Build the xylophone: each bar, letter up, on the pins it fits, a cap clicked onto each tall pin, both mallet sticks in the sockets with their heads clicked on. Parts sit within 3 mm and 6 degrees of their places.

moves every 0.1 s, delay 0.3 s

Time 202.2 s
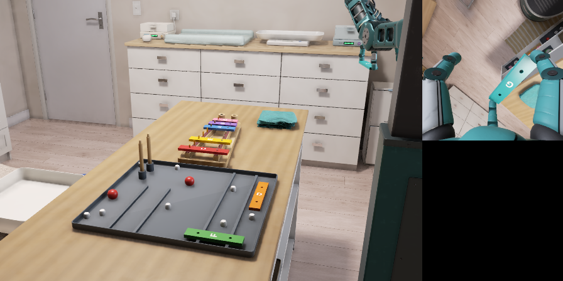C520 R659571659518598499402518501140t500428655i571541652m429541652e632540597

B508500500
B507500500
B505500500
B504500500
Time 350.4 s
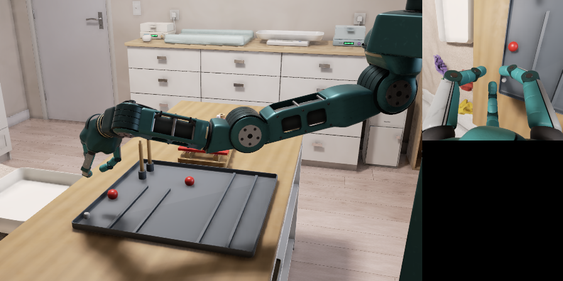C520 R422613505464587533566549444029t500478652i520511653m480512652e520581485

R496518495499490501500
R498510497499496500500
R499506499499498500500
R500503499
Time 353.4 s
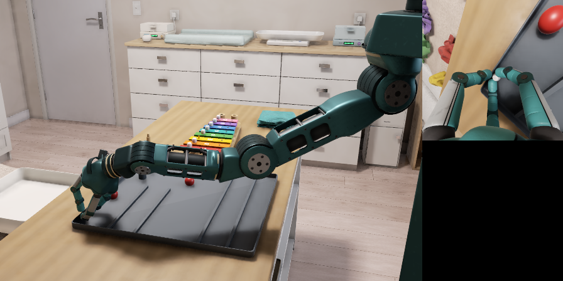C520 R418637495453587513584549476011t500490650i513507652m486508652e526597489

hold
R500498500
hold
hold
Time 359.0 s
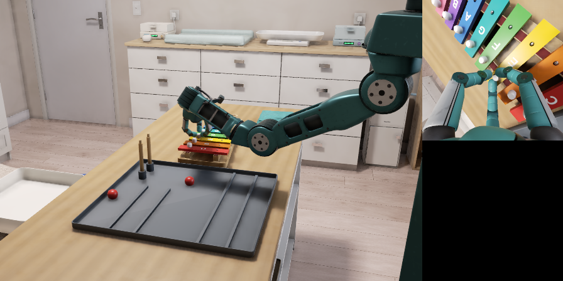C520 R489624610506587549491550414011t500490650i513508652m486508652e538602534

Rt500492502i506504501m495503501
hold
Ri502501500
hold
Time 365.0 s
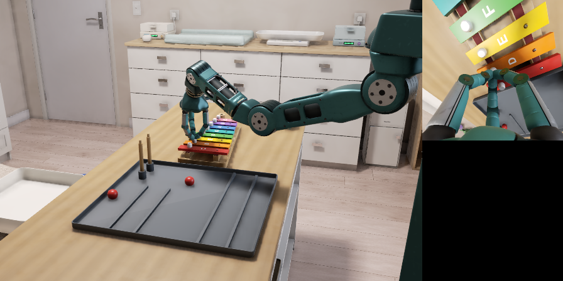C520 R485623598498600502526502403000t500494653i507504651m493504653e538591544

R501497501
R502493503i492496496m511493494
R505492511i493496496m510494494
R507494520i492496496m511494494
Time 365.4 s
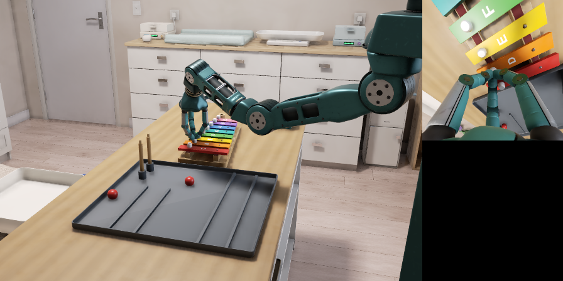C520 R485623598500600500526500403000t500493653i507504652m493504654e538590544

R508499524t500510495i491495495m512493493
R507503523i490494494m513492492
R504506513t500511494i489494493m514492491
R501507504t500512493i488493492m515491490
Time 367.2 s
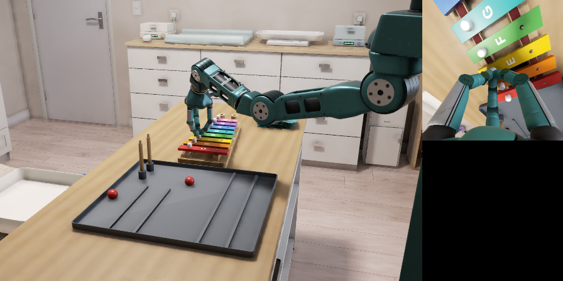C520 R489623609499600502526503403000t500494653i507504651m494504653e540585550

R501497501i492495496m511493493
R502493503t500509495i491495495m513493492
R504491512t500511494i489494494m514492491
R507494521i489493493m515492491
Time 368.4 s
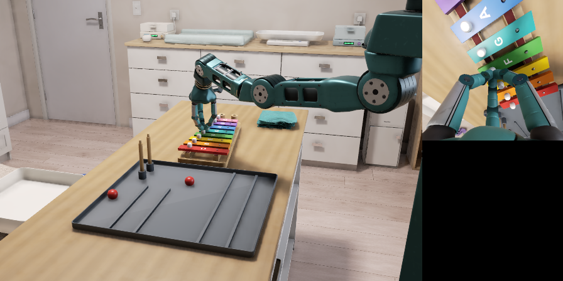C520 R492622620501600500526500403000t500494653i506504652m494504653e542574556

R501526500t500509496i493496497m511493494
R501528500t500510495i492495496m513493493
Rt500511495i491495496m514492492
Rt500510496i493496497m511493494
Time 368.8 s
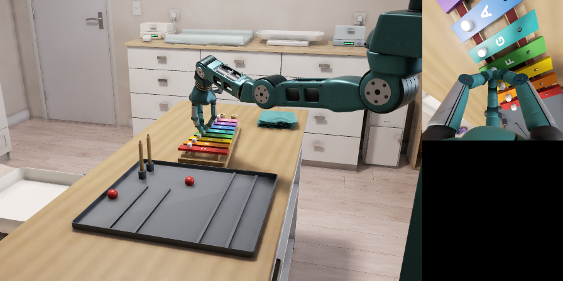C520 R492623620499600502526502403000t500494653i506503650m494504653e542575556

Rt500508497i494497498m510494495
hold
R502527500
R502521500t500509495i492496497m512493493
R502515500t500510495i491495496m513492492
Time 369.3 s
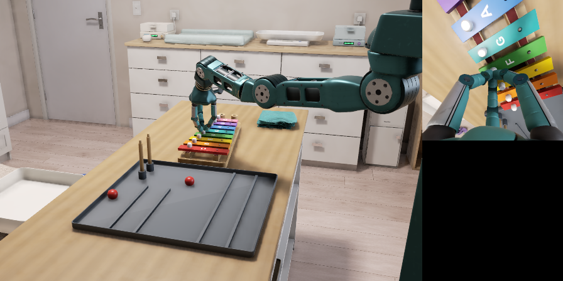C520 R492623620499600502526503403000t500494653i506503650m494504653e542574556

R501508500t500511494i490494495m514492491
R502501500t500512494i489494494m515491491
R502497500t500513493i488493493m516491490
R501494500t500514493i487492492m517490489
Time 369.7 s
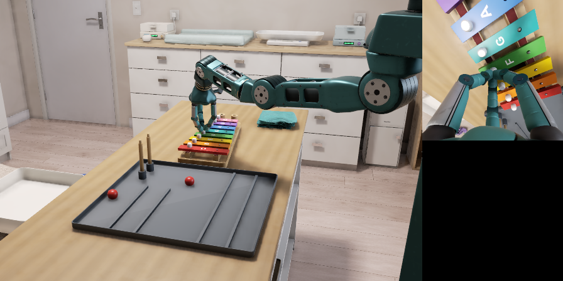C520 R492623620499600501526501403000t500494653i506503651m494504653e542575556

R501493500t500512494i489494494m515492491
R500495499
R500497500t500513493i488493493m516491490
Ri487492492m517490489
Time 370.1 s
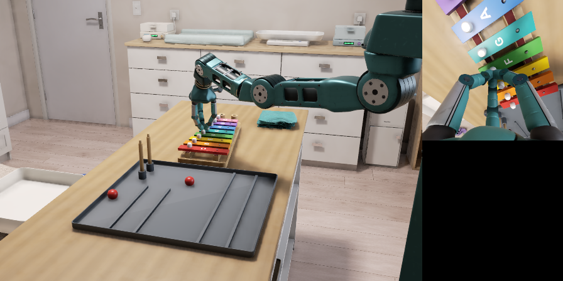C520 R492621620501600500526500403000t500494653i506504651m494504653e542574556

Rt500514492i486492491m518490488
Rt500515491i485491490m519489487
Rt500513493i487493492m517490489
Rt500506497i496498498m508496496
Rt500504497i498499498m506497496
Rm506497496
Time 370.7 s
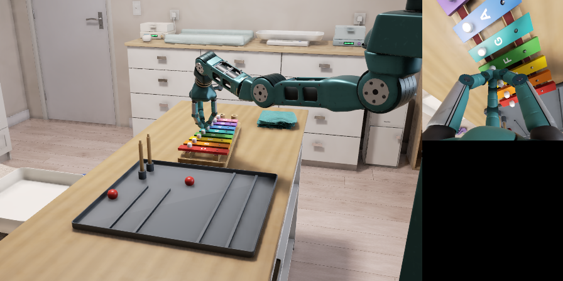C520 R493620620501600500526500403000t500493653i507504652m493504654e542574556

R499500498i497498498
R497498492
R495496482500499500500
R491495469500498500500i497498499
R487495458500497500500t500504498
R484494448500495500500m505497497
R483494442499494500500
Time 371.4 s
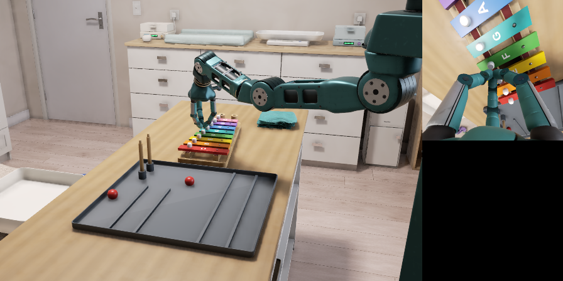C520 R491619616500600500526500404000t500493653i507504651m493504653e542578554

R483493440499494499500
R482493440500493499500
R482493439500493500500
R482494440499493500500
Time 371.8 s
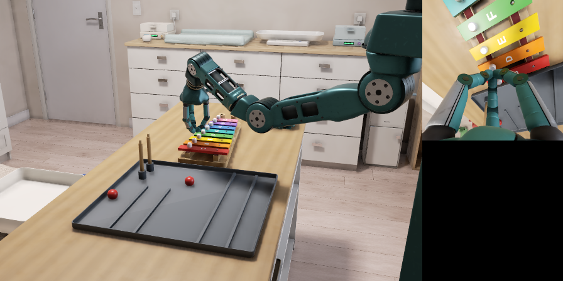C520 R485617595500600501533501406000t500493653i507504652m493504653e538590543

R482493440499493499500
R482493440499492499500
R482493440499492500500
R482494440500493500500
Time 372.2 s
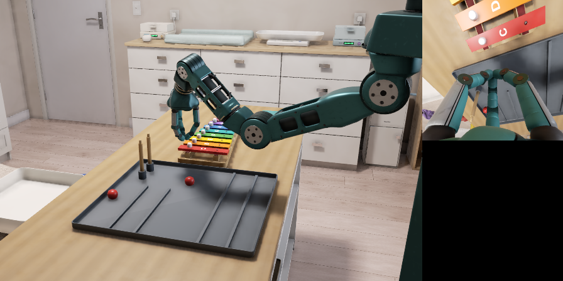C520 R477614569500600501542501409000t500493653i507504652m493504653e532595529

R482493440500493500500m505497497
R482493440499492500500
R482493440499493500500
R482493440500493500500t500503497
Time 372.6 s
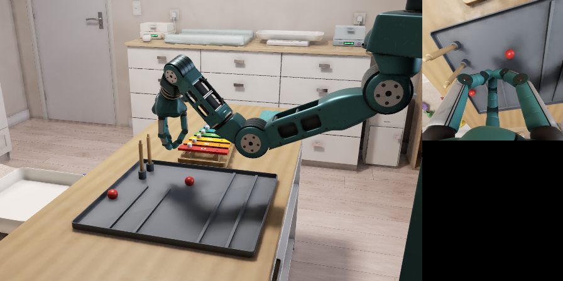C520 R469611543500600501552500415000t500493653i507504652m493504653e527595515

R483493441500494500500
R483493442499494500500
R485494448499495500500t500504498
R487495457500496500500
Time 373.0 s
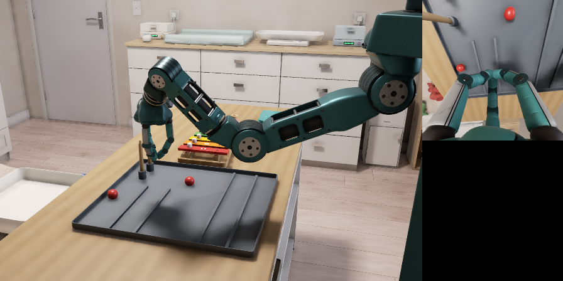C520 R461608517500600501561500421000t500493653i507504652m493504653e523591500

R491497470
R494498481500499501500
R497499491
hold
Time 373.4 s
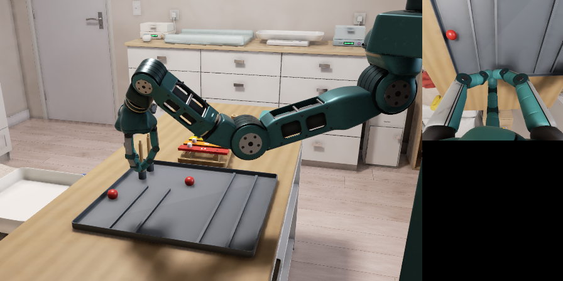C520 R454605494501600500567500426000t500492652i507504652m493504653e520583487

hold
hold
hold
Ri496498498 B500500498
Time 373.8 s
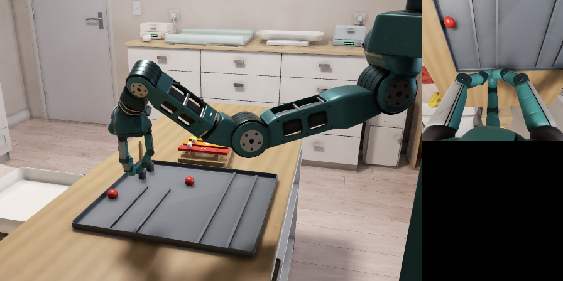C520 R452605489500600501568500426000t500492652i507504652m493504653e520581484

B499500492
B497500482
B495500471
R501499501 B494500462
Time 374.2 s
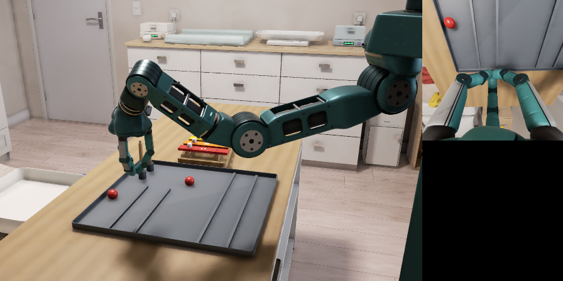C520 R452605489500600500567500426000t500492652i507504652m493504653e520581484

B493500454
B492500447
R500500501 B491501440
B490501433
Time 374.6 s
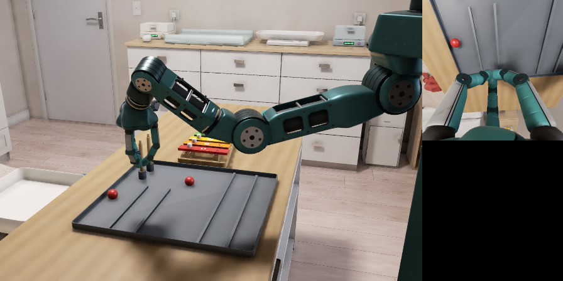C520 R455605503500600501560500420000t500492652i507504652m493504653e522581490

R501500501 B489501428
B489501425
B488501422
B488501419
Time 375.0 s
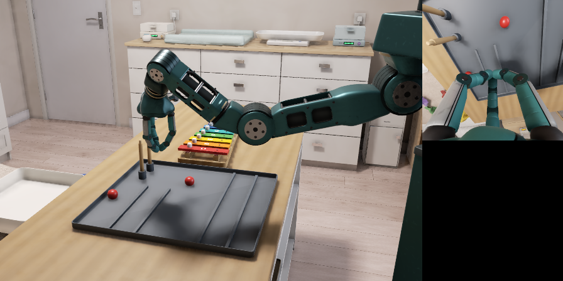C520 R465605530500600500544500410000t500492652i507504652m493504653e527581504

B488501418
B488501419
B488501421
B488501424
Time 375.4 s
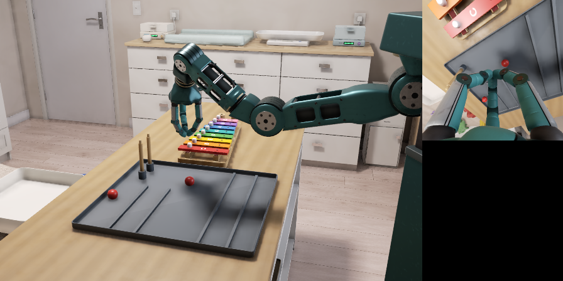C520 R484605560500600500522500402000t500492652i507504652m493504653e538582519

Rm504498497 B489501427
B489501432
B490501438
B491501444
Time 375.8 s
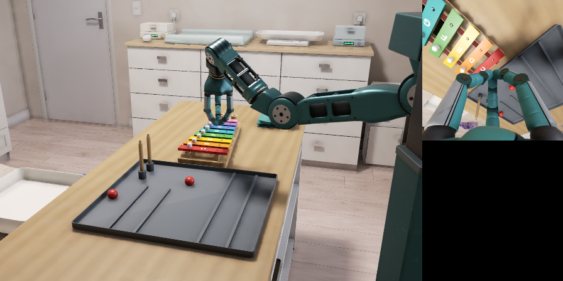C520 R509605584500600500498500400000t500492652i507504652m493504653e552582533

B493501452
R499500500 B494501460
R499500500m505497498 B496500469
B497500478
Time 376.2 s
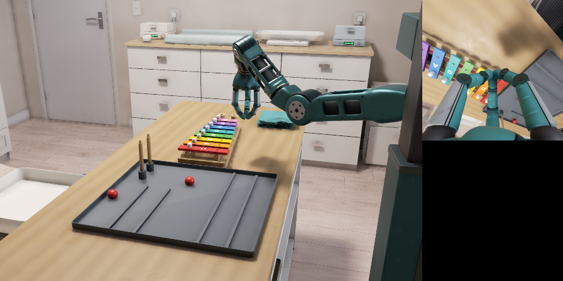C520 R532605598500600500480500402000t500492652i507504652m493504653e566582540

B498500488
R499500499 B501500496
B511500500
B524500500
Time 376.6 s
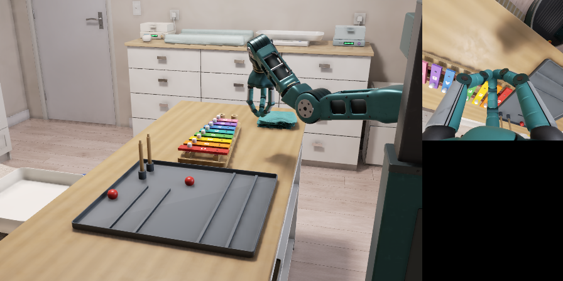C520 R543605604500600500472500404000t500492652i507504652m493504653e573581543

B537500499
B548500498
B556500498
B561500498
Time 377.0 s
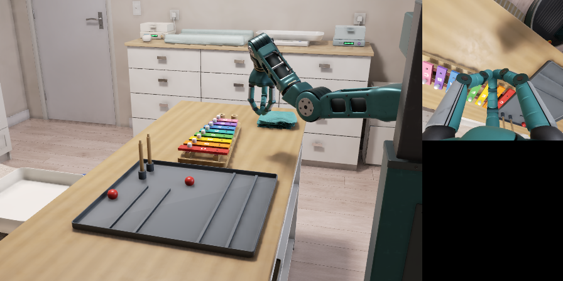C520 R544604609501600501472501404000t500492652i507504652m493504653e574581547

B562500498
B560500499
B554500499
B546500499
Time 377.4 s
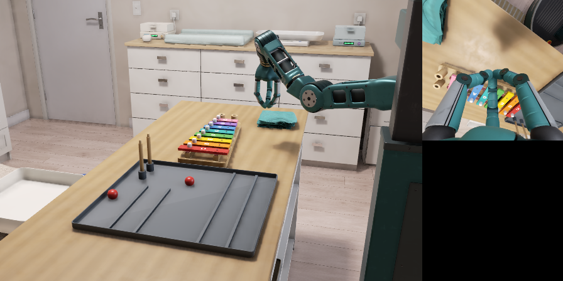C520 R552605634501600500471500404000t500492652i507504652m493504653e581581570

B535500500
B521500500
B508500501
B505500509
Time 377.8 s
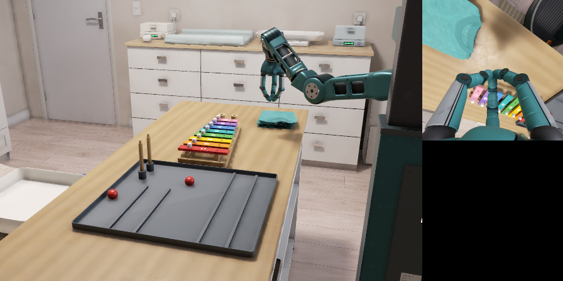C520 R559605656500600500471500404000t500492652i507504652m493504653e589581593

B509500524
R499500500 B516501539
R499502503499499500500 B523501551
B528501559
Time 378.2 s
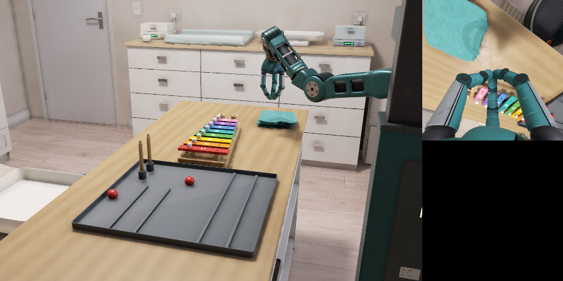C520 R558604658500600500473500404000t500492652i507504652m493504653e590581598

B531502566
R499500499 B533502572
B533502572
B532502570
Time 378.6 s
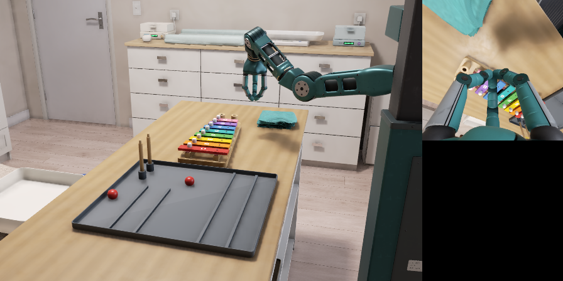C520 R539605654500600500489500401000t500492652i507504652m493504653e581581600

B530502565
B526502557
B521501545
R501500500 B515501532
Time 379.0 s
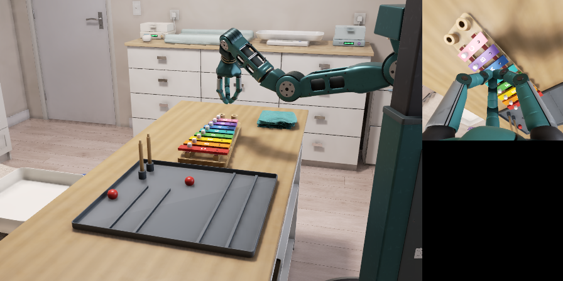C520 R513605644501600500511500401000t500492652i507504652m493504653e566581599

R502499500 B508501518
hold
R502499500
hold
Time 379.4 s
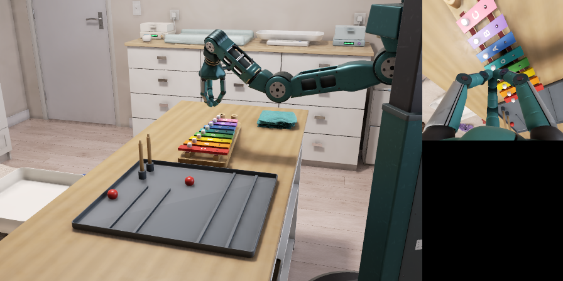C520 R500605636501600500523500403000t500492652i507504652m493504653e557581598

hold
hold
R497508498500496500500 B500500500
R495517494500490500500
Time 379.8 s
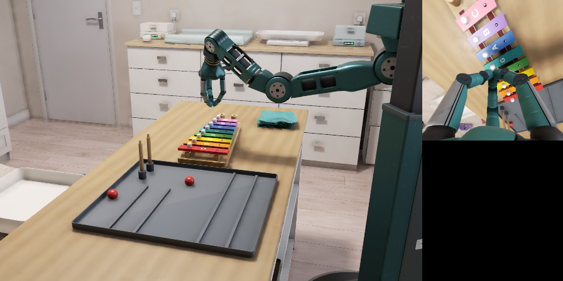C520 R501605635501600500523500403000t500492652i507504652m493504653e557581598

R493527491500484500500
R491532491500481500500
R493527493500485501500
R496517495500492501500
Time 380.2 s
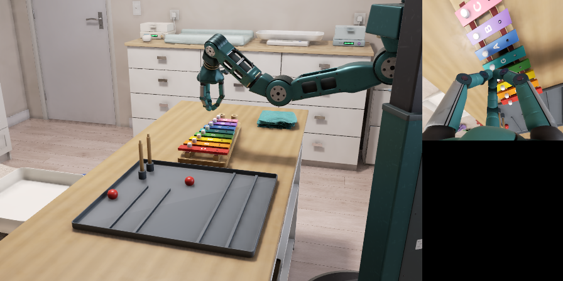C520 R499610634501600500533500406000t500492652i507504652m493504653e557584597

R498509497500496500500
R499504498
hold
hold
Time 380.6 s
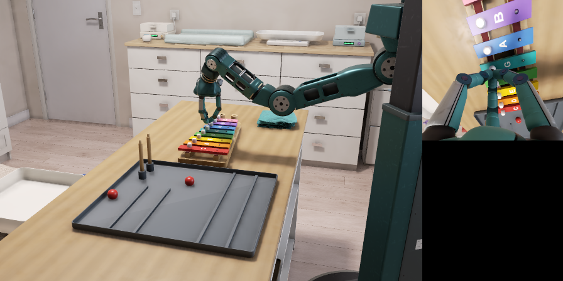C520 R496620631501600500550500413000t500492652i507504652m493504653e560592595

R500500501
hold
R500500500
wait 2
R500502500
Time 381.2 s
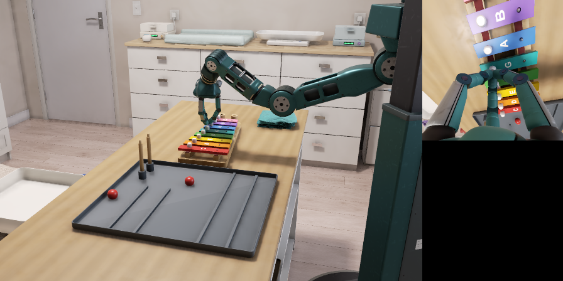C520 R496621631501600500550500414000t500492652i507504652m493504653e560592595

R500504501
R500505501
R500505500
R500508500
R500511500
R501516500499501500500t500505498i496498499
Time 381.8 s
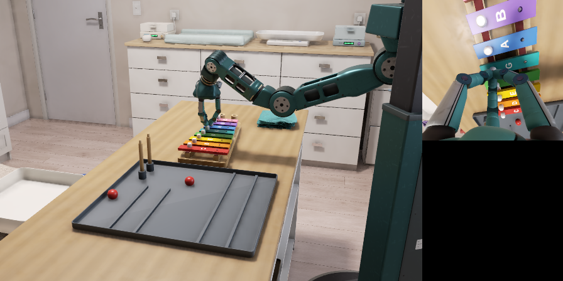C520 R496622631501600500550500414000t500492652i507504652m493504653e560593595

R500522500
R500524500499500499500
R500527500t500507497i493496498m509495496
Rt500508497
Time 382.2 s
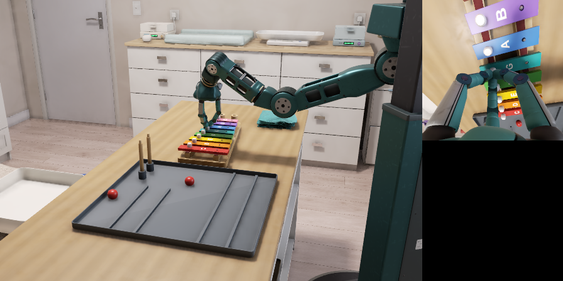C520 R496623631499600500550501413000t500492652i507504651m493504653e561594595

hold
Rt500508497
Rm510494496
R500526500
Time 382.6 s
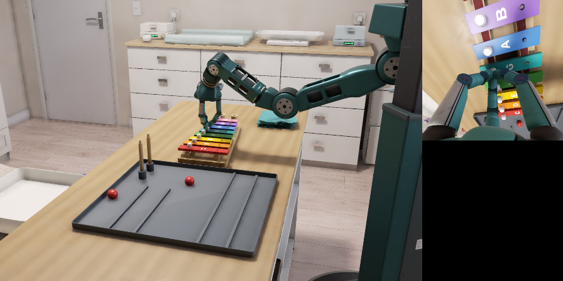C520 R496623631497600501550502413000t500493652i507504650m493504653e561594595

R500521500
R500515500t500509497
R500508500
R500502500m510494495
R500498501
R501494503t500508495
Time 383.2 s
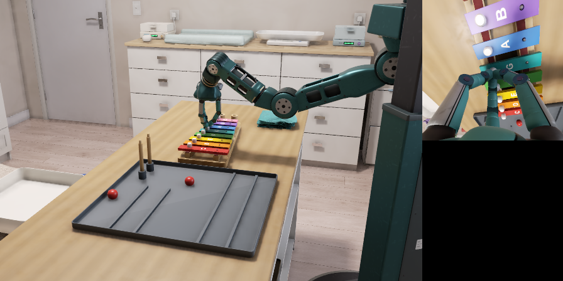C520 R496623631499600500550501413000t500494653i507504651m493504653e561594595

R505492512i493496496
R508493521t500509495i492495495m512493493
R508499524t500512494i489494493m515492491
R507503522t500513493i488493492m516491490
